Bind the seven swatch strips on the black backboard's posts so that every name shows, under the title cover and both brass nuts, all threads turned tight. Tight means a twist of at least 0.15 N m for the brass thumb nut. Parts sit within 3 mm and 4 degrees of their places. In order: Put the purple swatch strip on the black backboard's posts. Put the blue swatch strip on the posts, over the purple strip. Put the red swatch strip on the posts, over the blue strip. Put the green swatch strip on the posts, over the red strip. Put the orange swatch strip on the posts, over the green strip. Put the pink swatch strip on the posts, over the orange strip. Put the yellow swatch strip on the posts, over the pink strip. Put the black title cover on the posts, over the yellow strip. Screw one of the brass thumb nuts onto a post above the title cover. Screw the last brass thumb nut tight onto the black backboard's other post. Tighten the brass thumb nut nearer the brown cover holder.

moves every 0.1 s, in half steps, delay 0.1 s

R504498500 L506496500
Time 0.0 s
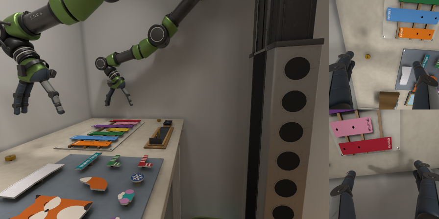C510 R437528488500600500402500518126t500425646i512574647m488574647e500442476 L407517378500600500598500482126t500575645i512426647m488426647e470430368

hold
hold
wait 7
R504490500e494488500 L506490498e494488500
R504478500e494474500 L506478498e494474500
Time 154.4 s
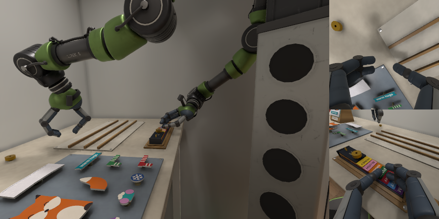C510 R504545425415542468459483589007t500487646i512511647m488511646e595462418 L420539379491600498557507582035t500526629i512475630m488474630e498461351

L390498463505366494500
L374500460504378493500
L368508457503402494500
L374526460501434496500
L398540466500464497500
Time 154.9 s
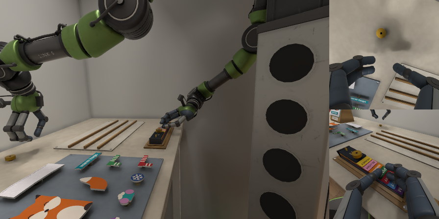C510 R504544425415542468459483589007t500487646i512511647m488511647e595462418 L398540372498600496487504599035t500526629i512475630m488474630e486459351

L433544476498484496500
L463538487
L483526492
L493516496
L499508499500500500500
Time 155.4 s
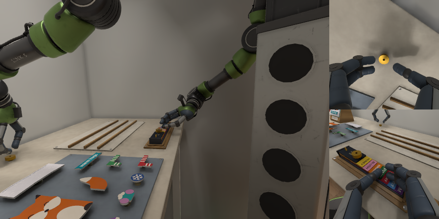C510 R504544425415542468459483590007t500487646i512511647m488511646e595462417 L387547368502600495476505597035t500526629i512475630m488474630e468452351

L500504500
hold
hold
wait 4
L503498497
hold
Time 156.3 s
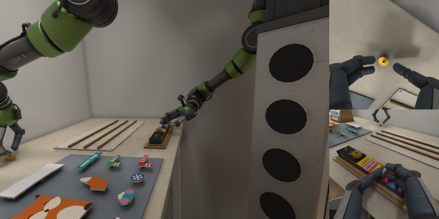C510 R504544425415542468459483589007t500487646i512511647m488511647e595462417 L386548368502600495476505597035t500526629i512475630m488474630e466451351

hold
L503498500
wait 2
L501508501
L503520503t500496500i500504500m500504500
L503528503i500505500m500505500
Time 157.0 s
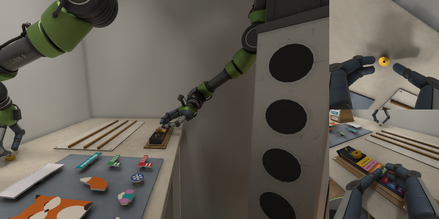C510 R504544425415542468459483589007t500487646i512511647m488511647e595462417 L386549368502600495476505597034t500526629i512475630m488475630e466451351

Rm500497500 L501528501t500495500i500505500m500505500
Lt500495500i500505500m500505500
L503510500t500495500i500505500m500505500
Lt500495500i500505500m500505500
Lt500495500i500505500m500505500
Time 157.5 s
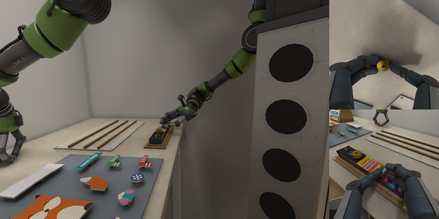C510 R504544425415542468459483590007t500487646i512511647m488511647e595462417 L386554368502600495476505597019t500519629i512482630m488482630e462449351

Rm500498500 Lt500501500i500499500m500502500
Lt500498499i500502499m500501499
L501498499t500495497i500504498m500503498
L501492499t500493497i500505498
L501474499t500495498i500503499
